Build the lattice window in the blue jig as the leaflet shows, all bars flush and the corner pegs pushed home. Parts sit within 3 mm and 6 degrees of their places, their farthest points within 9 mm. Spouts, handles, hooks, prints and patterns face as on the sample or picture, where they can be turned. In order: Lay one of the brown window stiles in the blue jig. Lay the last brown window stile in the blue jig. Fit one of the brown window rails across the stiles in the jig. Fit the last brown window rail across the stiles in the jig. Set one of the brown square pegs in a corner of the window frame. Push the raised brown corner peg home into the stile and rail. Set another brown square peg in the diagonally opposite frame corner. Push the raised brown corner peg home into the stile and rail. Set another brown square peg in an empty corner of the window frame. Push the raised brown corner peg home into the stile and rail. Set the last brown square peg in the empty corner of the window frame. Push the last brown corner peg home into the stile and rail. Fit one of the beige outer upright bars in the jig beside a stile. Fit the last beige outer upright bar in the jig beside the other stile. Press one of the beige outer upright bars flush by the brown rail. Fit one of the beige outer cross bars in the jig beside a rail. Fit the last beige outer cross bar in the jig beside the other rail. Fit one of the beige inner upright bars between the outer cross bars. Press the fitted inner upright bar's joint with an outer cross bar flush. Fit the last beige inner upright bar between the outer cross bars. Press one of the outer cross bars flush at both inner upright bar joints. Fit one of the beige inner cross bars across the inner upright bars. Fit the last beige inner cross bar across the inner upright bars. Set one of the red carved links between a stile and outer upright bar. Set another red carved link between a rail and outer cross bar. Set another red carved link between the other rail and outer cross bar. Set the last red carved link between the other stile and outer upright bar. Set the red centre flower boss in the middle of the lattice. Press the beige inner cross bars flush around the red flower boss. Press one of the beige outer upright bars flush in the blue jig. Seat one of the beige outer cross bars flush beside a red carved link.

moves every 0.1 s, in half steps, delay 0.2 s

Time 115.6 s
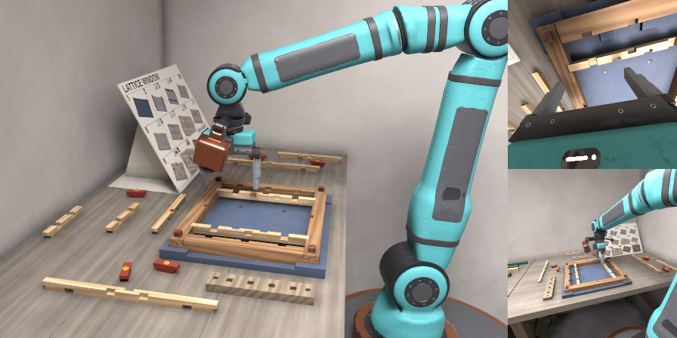C518 R491602520505600498598495482110

R504526506
R502526501
R502530501
R502536501
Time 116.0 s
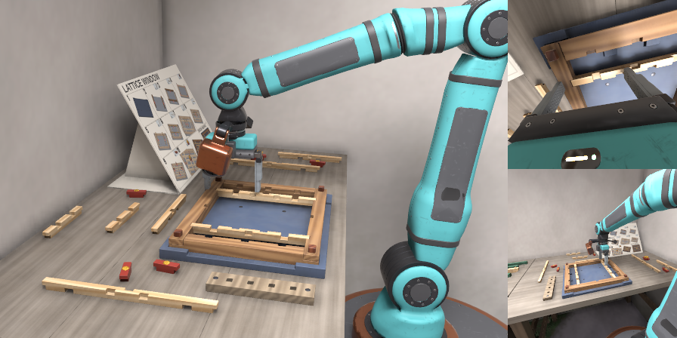C518 R492605524504600499598496482110

R503536499
hold
hold
R503508499
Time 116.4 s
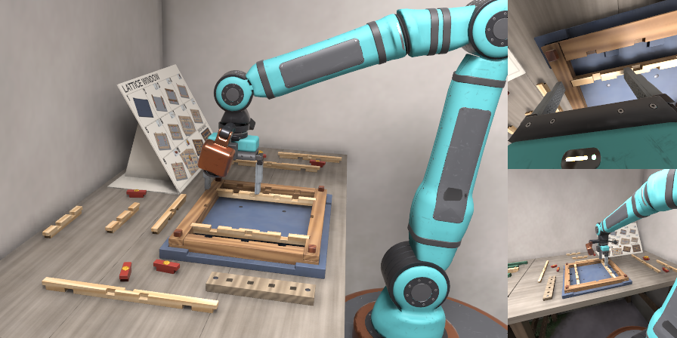C518 R492606524500600500598500482109

R505482507498504490500
R514458536498522490500
R524442570499542493500
R538446601499562497500
R542462619500574500460
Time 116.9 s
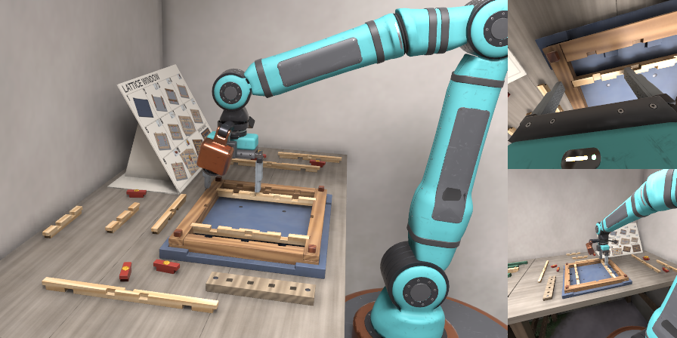C518 R492605525502600499598498481110

R545480627502580501460
R545490631502580501460
R544496633504580502460
R546498634504580502460
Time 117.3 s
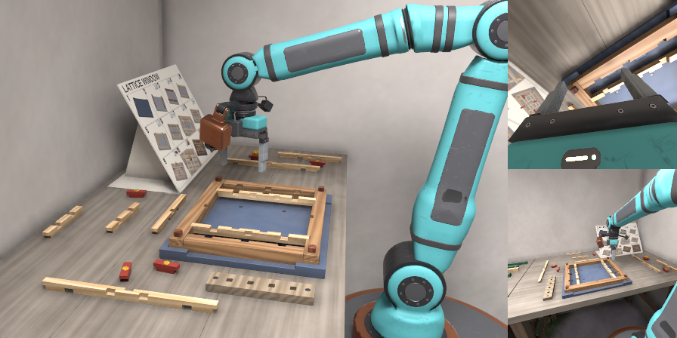C518 R498597543503600497583496444089

R546498634504582500478
R546500634504582500500
R544504633504580500500
R544510633504580500500
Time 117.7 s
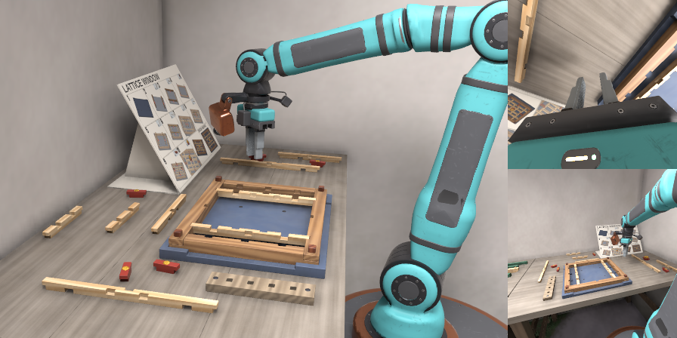C518 R505597565501600497549497413028

R543522626504576500500
R540534615504570500500
R528548580504550500500
R516552545504528500500
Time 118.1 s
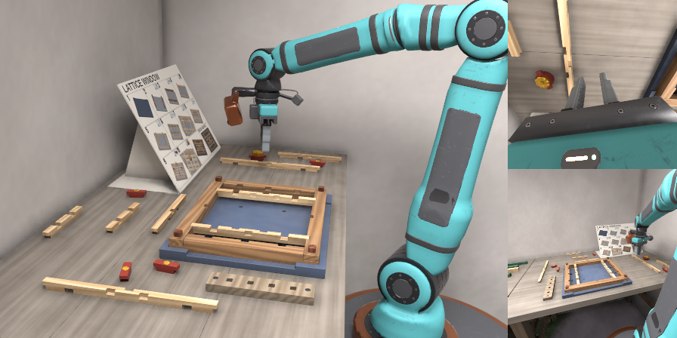C518 R513598587500600498504498400028

R507540517
hold
hold
hold
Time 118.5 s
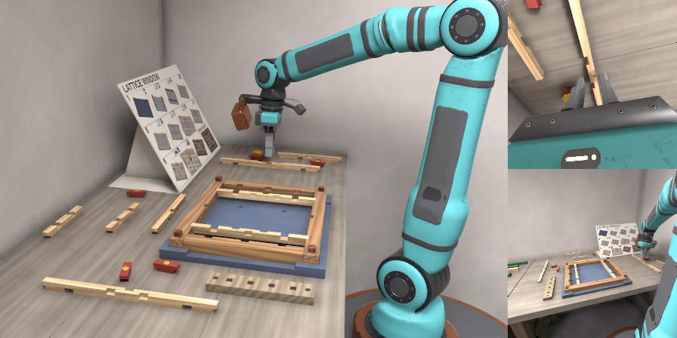C518 R516607598500600499482499402028

hold
R501498498
hold
R500498496
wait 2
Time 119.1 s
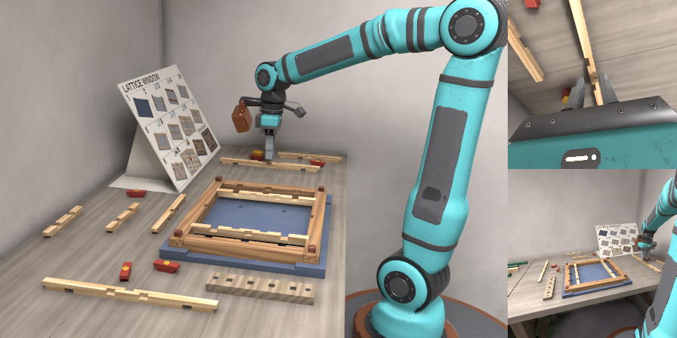C518 R516608598500600500482500402028

hold
hold
R503512499
R503524499
R503534499
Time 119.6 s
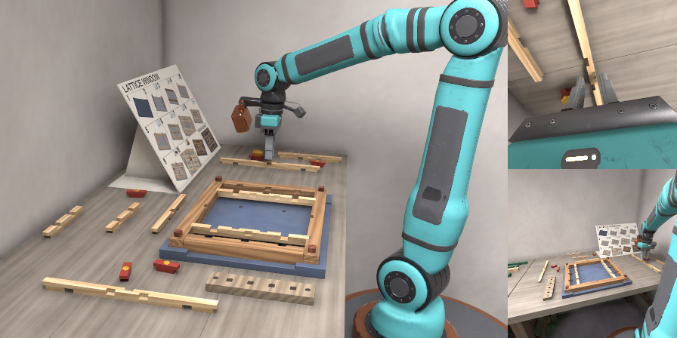C518 R516608598500600500482500402028

R501532498
R501526498
R501516498
hold
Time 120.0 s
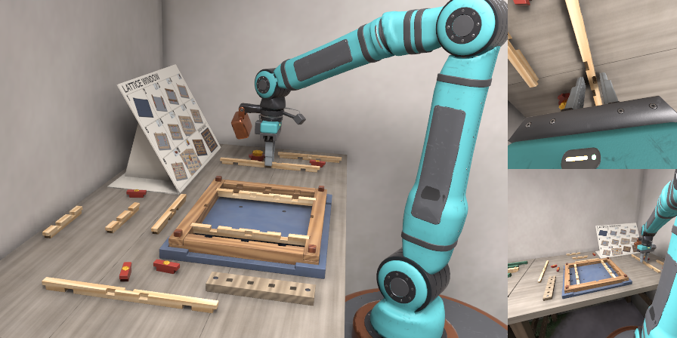C518 R516613598500600500482500402028

hold
hold
R501498498500500500472
hold
hold
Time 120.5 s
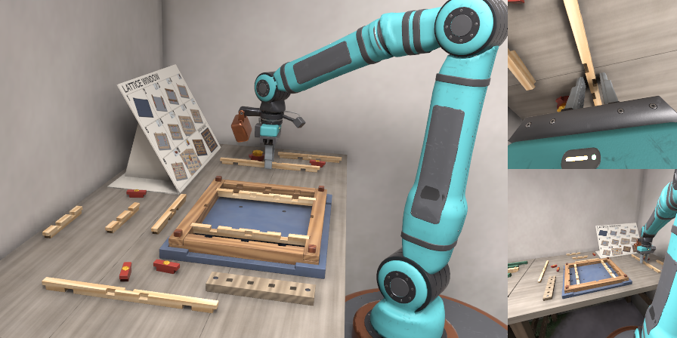C518 R516615598500600500482500402028

hold
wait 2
R503470499
R503440495
R503412470500488500500
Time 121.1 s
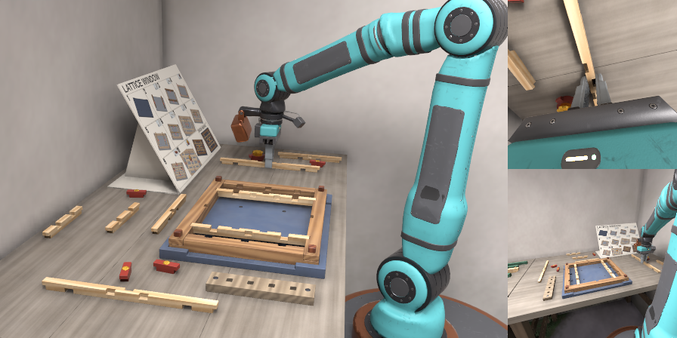C518 R516615597500600500482500402014

R506406438500474500500
R509422400500458500500
R512446375500448500500
R513472359500442500500
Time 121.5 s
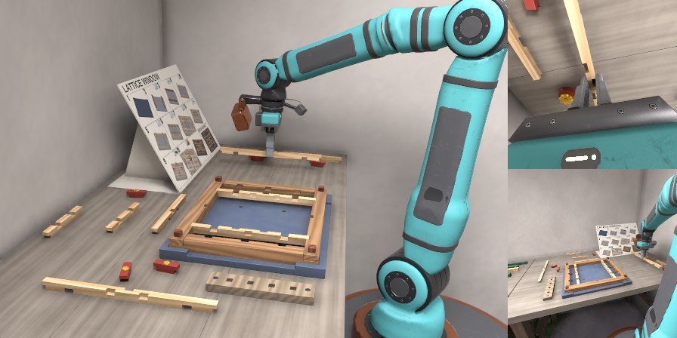C518 R516604594500600500487500401014

R513486355500438500500
R513494355497438501500
R514498353497438501500
R514500353497438501500
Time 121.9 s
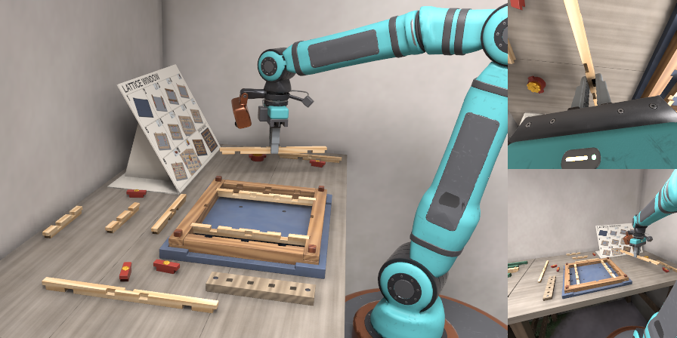C518 R518597572500600501519501402014

R512500352497438501500
R514500353498436499500
R513500355498438499500
R513500355498438499500
